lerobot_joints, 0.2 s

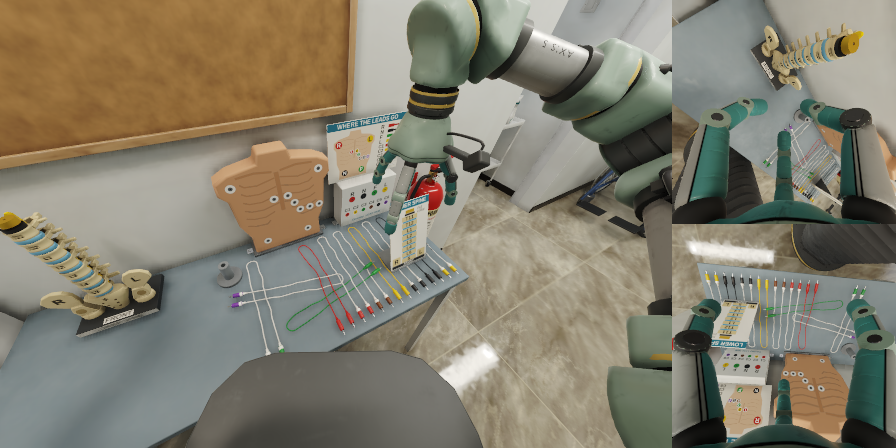R joints 110 32 -79 105 -118 135 117, 432 -133 1180, 0 0 -100, 0 100 0, 142, tips 0 -82 147, 71 41 147, -71 41 147. L joints 130 106 -81 127 -149 145 -19, 277 550 1167, 47 19 -86, 79 34 51, 44, tips 0 30 147, 26 -15 147, -26 -15 147. Torso joints 390. Base. Camera 107 1 1430, 72 -1 -69, -2 -100 0
{"right_j1.pos": 109.6, "right_j2.pos": 32.1, "right_j3.pos": -78.5, "right_j4.pos": 104.7, "right_j5.pos": -117.9, "right_j6.pos": 134.8, "right_j7.pos": 117.2, "right_grip.pos": 100, "right_thumb_x.pos": 0.0, "right_thumb_y.pos": -81.9, "right_thumb_z.pos": 146.7, "right_index_x.pos": 70.8, "right_index_y.pos": 40.8, "right_index_z.pos": 146.7, "right_middle_x.pos": -70.7, "right_middle_y.pos": 40.8, "right_middle_z.pos": 146.7, "left_j1.pos": 129.6, "left_j2.pos": 106.0, "left_j3.pos": -80.7, "left_j4.pos": 127.2, "left_j5.pos": -149.1, "left_j6.pos": 145.1, "left_j7.pos": -18.9, "left_grip.pos": 31, "left_thumb_x.pos": 0.0, "left_thumb_y.pos": 29.8, "left_thumb_z.pos": 146.6, "left_index_x.pos": 25.8, "left_index_y.pos": -14.8, "left_index_z.pos": 146.7, "left_middle_x.pos": -26.3, "left_middle_y.pos": -14.9, "left_middle_z.pos": 146.8, "t1.pos": 390.5, "forward.pos": 0.0, "left.pos": 0.0, "turn_left.pos": 0.0}

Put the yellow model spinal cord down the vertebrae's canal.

{"done": true}
